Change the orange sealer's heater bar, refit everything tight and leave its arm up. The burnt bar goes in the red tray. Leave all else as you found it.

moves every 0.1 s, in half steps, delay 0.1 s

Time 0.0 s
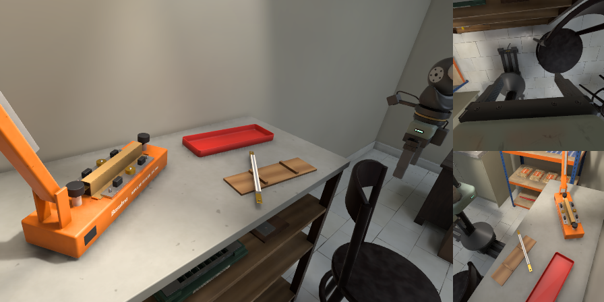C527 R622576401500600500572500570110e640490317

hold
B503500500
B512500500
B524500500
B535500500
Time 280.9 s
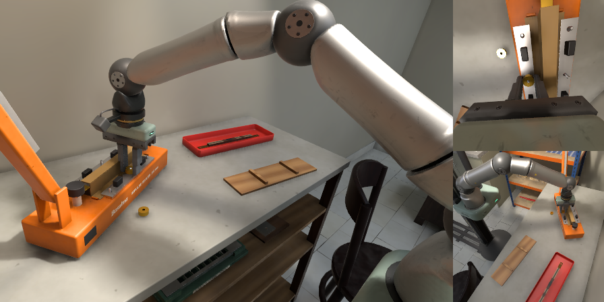C527 R452599400500600500408500539023e532506372

R503500501502610499500
R503500501500610500500
R503500501499612498500
R503500501499612498500
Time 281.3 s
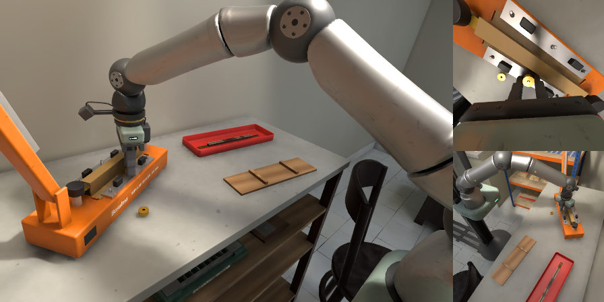C527 R452599400499600500458500591023e529504367

R503500501499610498500
R503500498499610498500
R503500498499612498500
R503500498499612498500
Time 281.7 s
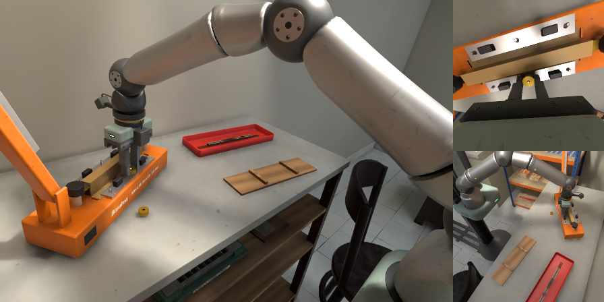C527 R452599400499600500551500586023e526504361

R503500498499610498500
R502500499499610498500
R502500499499612498500
R502500499501610497500
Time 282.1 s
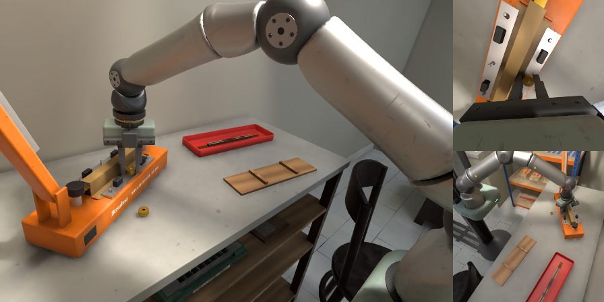C527 R452599400499600500598501518023e523504356

R502500499501610497500
R502500499500612500500
R502500499500612500500
R502500499500610500500
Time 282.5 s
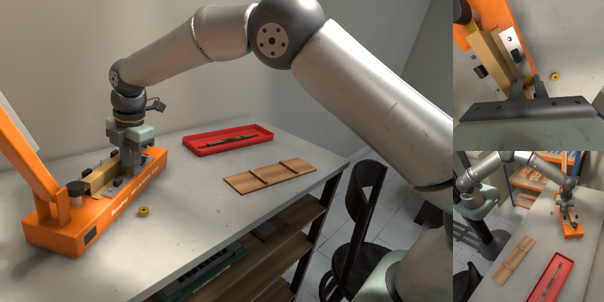C527 R453599400500600500578500438023e520505350

R502500499500602500500
R502500499499564498500
hold
R502500499500504500500
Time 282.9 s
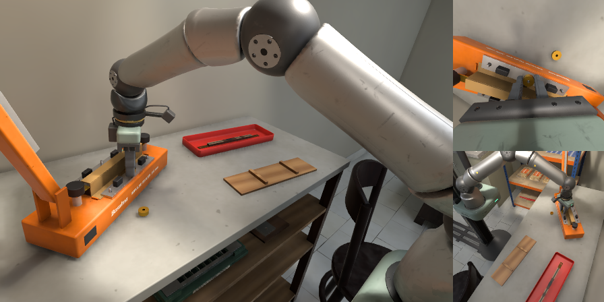C527 R453599400499600500522500403023e517507346

R502500499500500500500
hold
R502500499500492500510
R502500499500452500505
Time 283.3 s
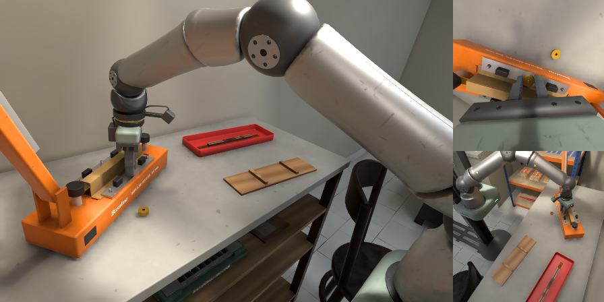C527 R453599400500600500518500402023e517507346

R500500500500410500500
R498500501500394500500
R500500500500390500500
R500500500500390500500
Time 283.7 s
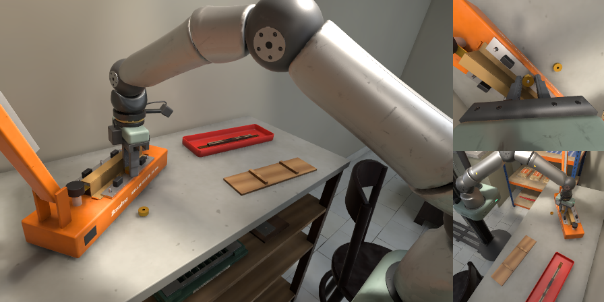C527 R453599400500600500568500427028e519505349

R500500500500390500500
R500500500500392500500e508496516
R500498500500392500500
R500500500500390500500
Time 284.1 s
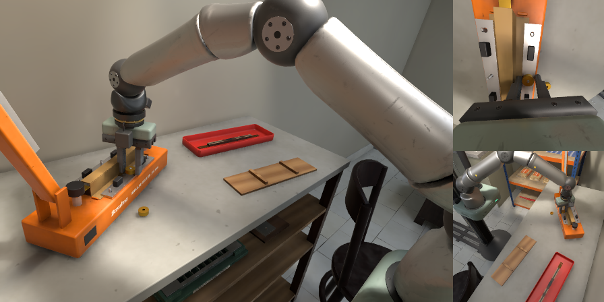C527 R453599400500600500600500502028e522504354

R501500502500390500500
R500500500500390500500
R499500498500392500500
R500500500500392500500
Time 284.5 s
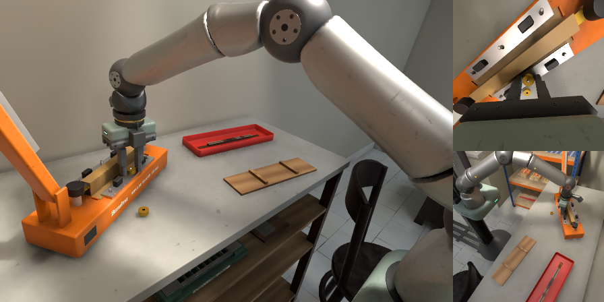C527 R453599400500600500564500576028e525504359

R500500500500390500500
R500500500500390500500
R500500500500392500500
R500500500500392500500
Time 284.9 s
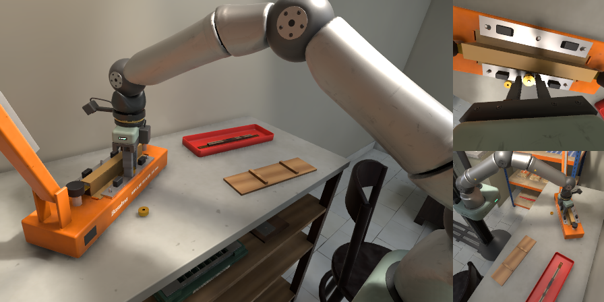C527 R453599400500600500486500599028e528504365

R500500500500390500500
R500500500500390500500
R500500500500390500500
R500500500500392500500
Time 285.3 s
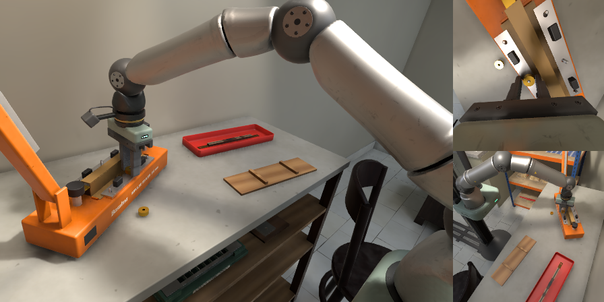C527 R453599400500600500417500555028e531505370

R500500500500392500500
R500500500500390500500
R500500500500398500500
R500500500500438500500
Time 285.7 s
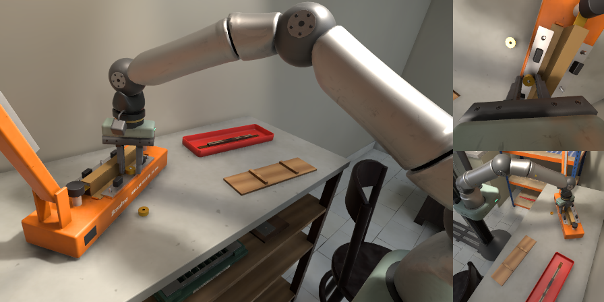C527 R453599400500600500403500475028e533507375

R500500500500486500472
R501500502500542500500
R500500500500586500500
R500500500500602500500
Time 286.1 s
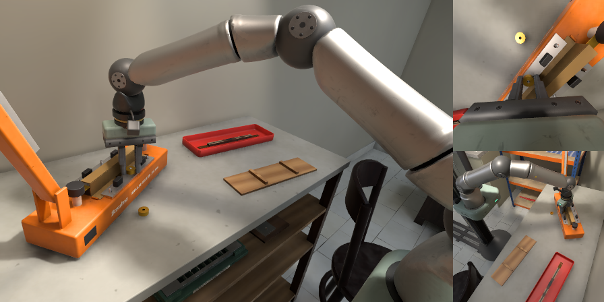C527 R453599400500600500408500462022e534508376

R501500502500604500500
R501500502500604500500
R501500502500604500500
R503500501500604500500
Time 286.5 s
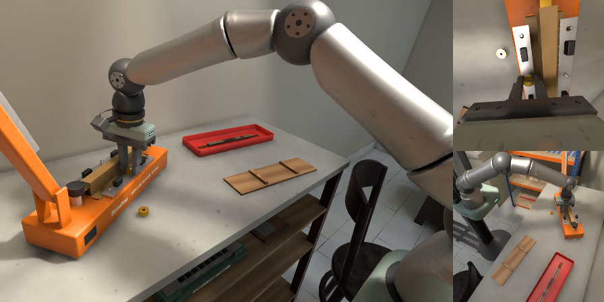C527 R452599400500600500404500530022e531506371

R503500501500604500500
R503500501500604500500
R503500501501604497500
R504500499499604498500
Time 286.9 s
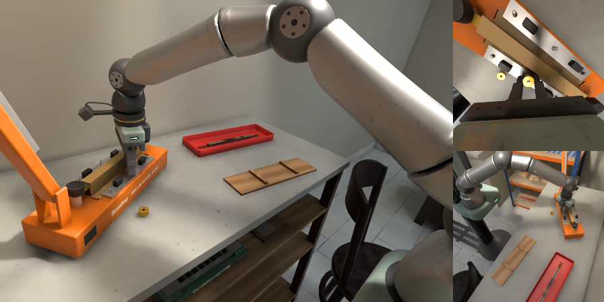C527 R452599400499600500464500593022e529504366

R504500499500606500500
R504500499499604498500
R504500499499604498500
R503500498499604498500
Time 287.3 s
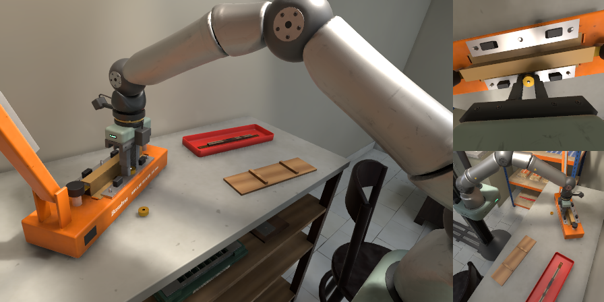C527 R452599400499600500542500591022e526504361

R503500498499600498500
R503500498499586498500
R503500498499570498500
R503500498499560498500
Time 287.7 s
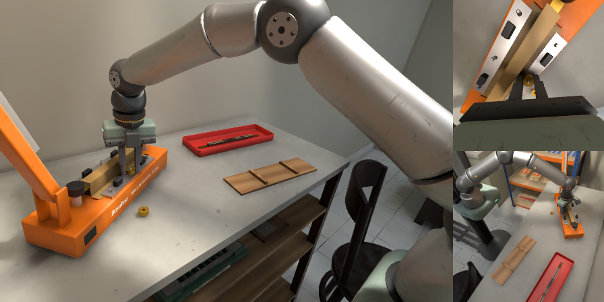C527 R452599400499600500592500538022e523504356

R503500498499560498500
R502500496499560498500
R502500496499558498500
R502500496499560498500
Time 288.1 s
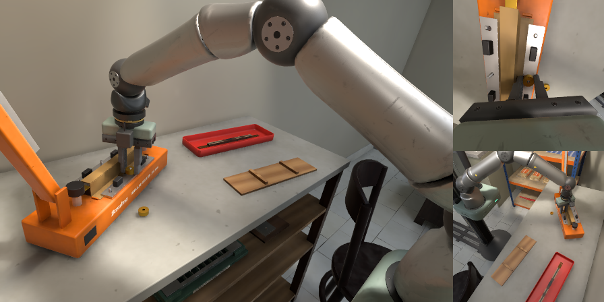C527 R453599400500600500600500492022e522504353

R501500497499560498500
R501500497499560498500
R501500497500558500500
R500500500500482500500
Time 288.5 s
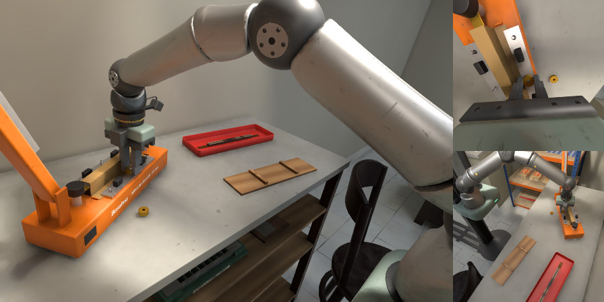C527 R453599400500600500589500455022e520505351

hold
hold
hold
hold
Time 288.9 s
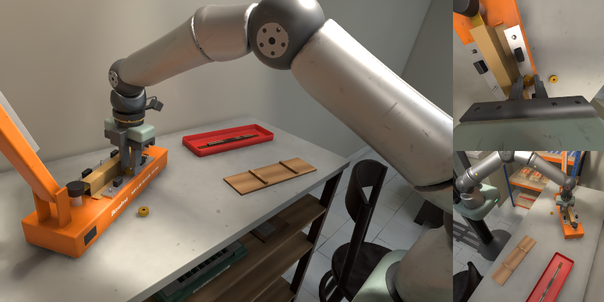C527 R453599400500600500590500455022e520505351

R500500500500498500510
R500500500500498500508
hold
hold
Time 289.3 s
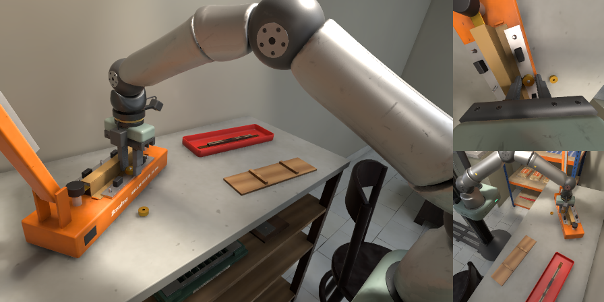C527 R453599400500600500590500456030e520505351

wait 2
R500482500
R500464500500498500500
R500460500500494500500
R503468498500486500500
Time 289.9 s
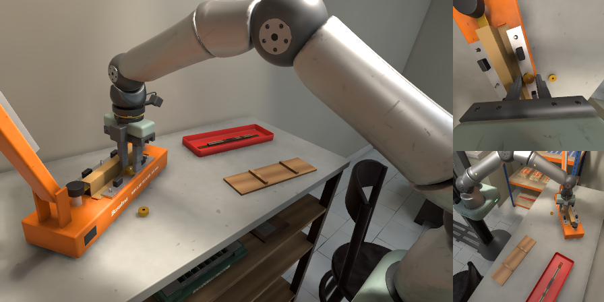C527 R453595400500600500590500457030e521504351

R509482489500462500500
R517492479500434500504
R522500468500414500500
R528508459500404500500
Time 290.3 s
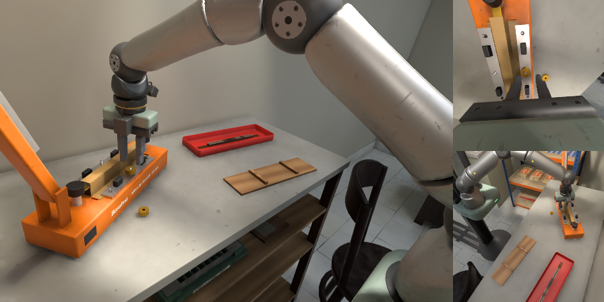C527 R455590398500600500599500485032e524498350

R533514456500400500500
R532518459499398498500
R527524462499398498500
R522532468500400500500
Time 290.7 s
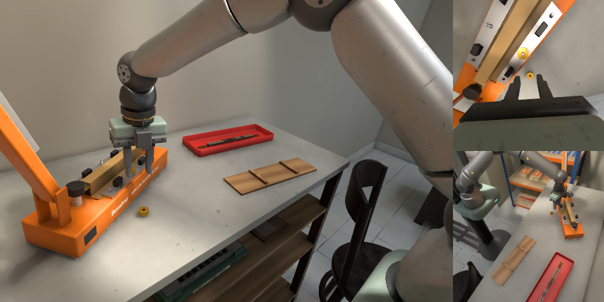C527 R461593388500600500582500558034e531491351

R516538477500402500500
R510540486500408500500
R505536494500430500500
R502526499500454500500
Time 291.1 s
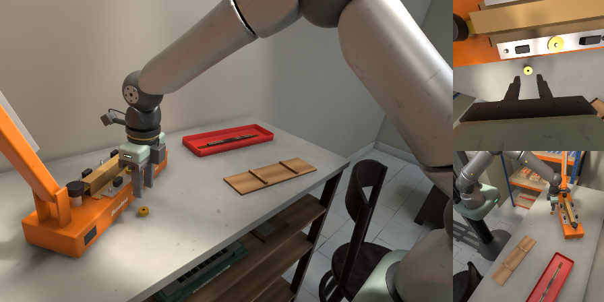C527 R465600383500600500529500596034e533490355

R502514499499476498500
hold
hold
hold
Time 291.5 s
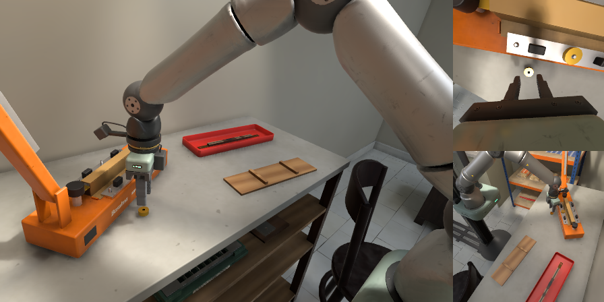C527 R465605383500600500498500600034e533492358

hold
R498514501
R497530502501500497500
R498538501
R500538500
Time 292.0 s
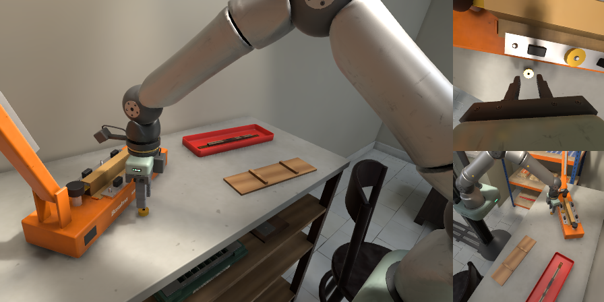C527 R465608383501600500498500600034e531494358

R503532501
R500526500
R500514500
hold
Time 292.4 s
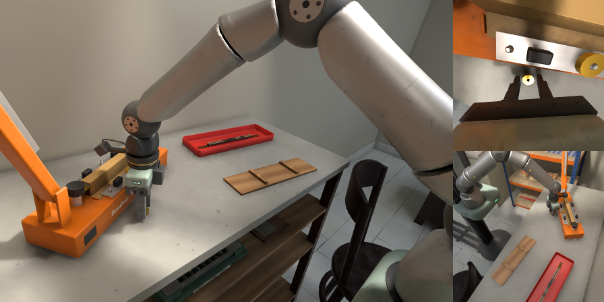C527 R465615383502600500498500600034e529498359

hold
R500500500500500500466
hold
hold
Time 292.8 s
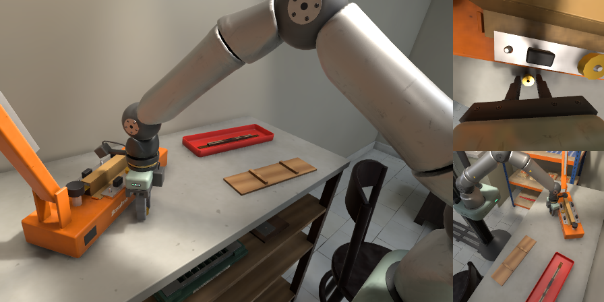C527 R465616383501600500498500600031e529498359

hold
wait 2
R500482500500492500500
R500460500500478500500
R497436502500456500500
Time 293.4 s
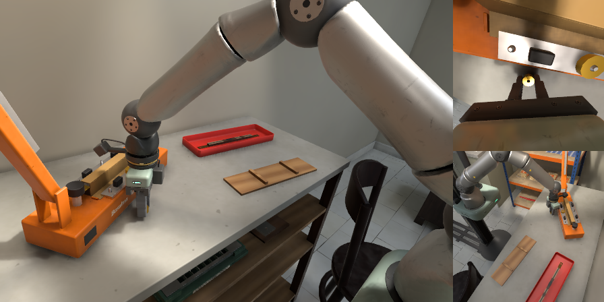C527 R465613383501600500494500600023e529498359

R490420507498434501500
R478416515498420501500
R467420522498414501500
R452432533500412500500
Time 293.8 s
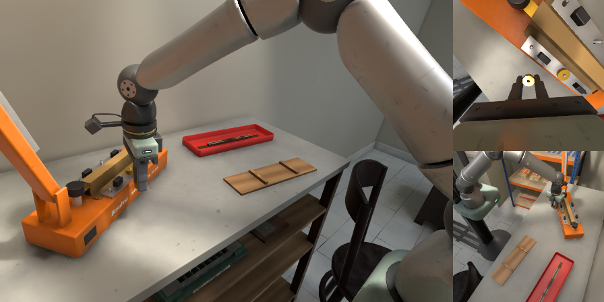C527 R461596385501600500444500583023e536492362

R443444541501412502500
R433456548499412503500
R429468548501414502500
R431488547501412502500
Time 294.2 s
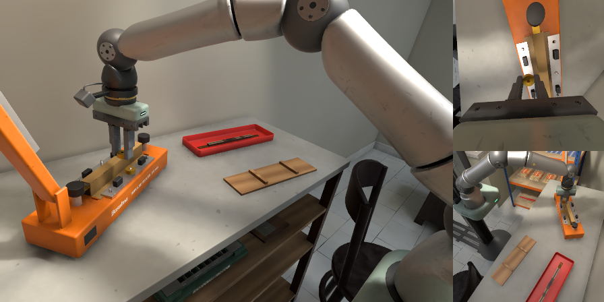C527 R448583395500600500404500529023e533500368

R437504543501412502500
R449528535501414502500
R461546524501420502500
R474546515501442502500
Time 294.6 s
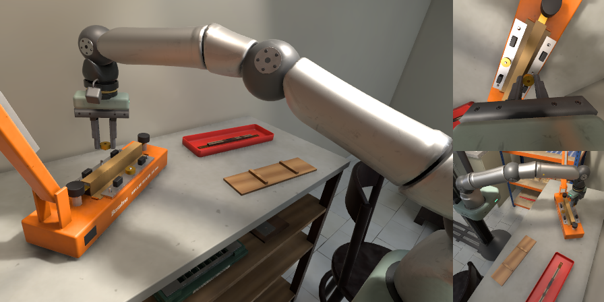C527 R436587404499600500407499464023e521522370

R487534509503464501500
R494518502501482502500
R498506501501494502500
hold
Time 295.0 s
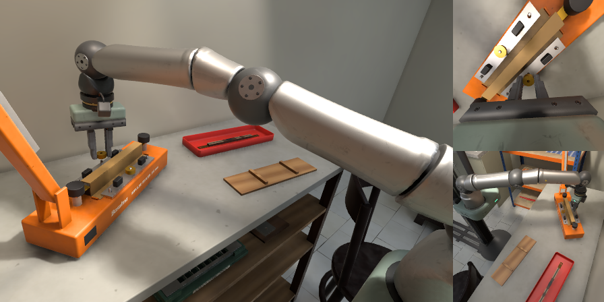C527 R433593405499600500418499443023e517533369

R500498500
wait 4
R500502500
R500506500
R500510500
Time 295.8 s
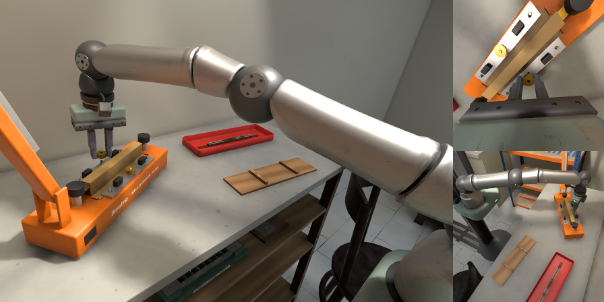C527 R433593405498600501418499443023e517532369

R500510500
R500510500
R500510500
R500510500
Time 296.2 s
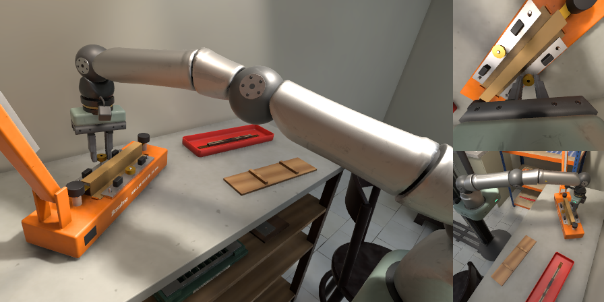C527 R433595405498600501418499443023e517533369

R500510500
R500510500
R500510500
R500510500
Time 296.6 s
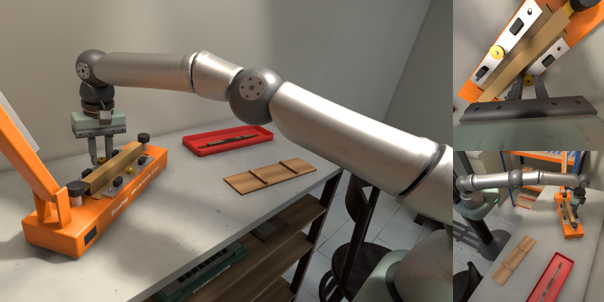C527 R433597405498600501418499443023e517534370

hold
R500500500
hold
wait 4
R501500502500502500500
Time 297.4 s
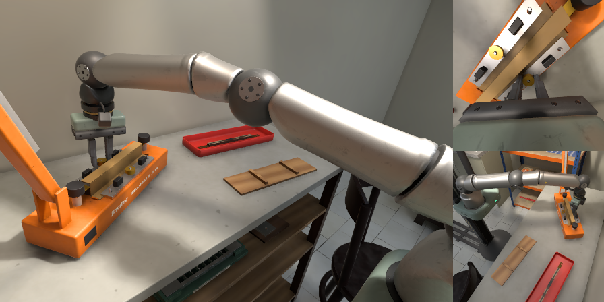C527 R433598405498600501418499443023e517534369

R501500502500516500500
R501500502498534501500
R501500502498568501500
R501502502498598501500
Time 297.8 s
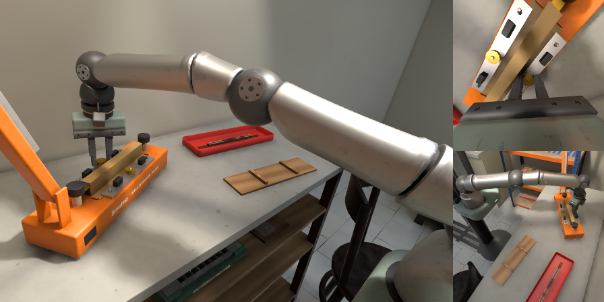C527 R433598405498600501408499460023e517534369

R500502500498610501500
R500502500498610501500
R501502502498612501500
R501502502498612501500
